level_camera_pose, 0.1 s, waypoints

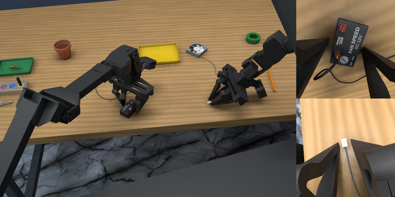R 168 756 712, -64 76 -4, -7 0 100, 19. L -96 754 700, -5 100 -7, -81 0 59, 54. Camera 1567, -4 72 70, 100 5 0
R542689428436576496493500600019 L476689425495600493419500559054

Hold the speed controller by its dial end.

R542689428435576495492499600000 L476689425496600493419501558024
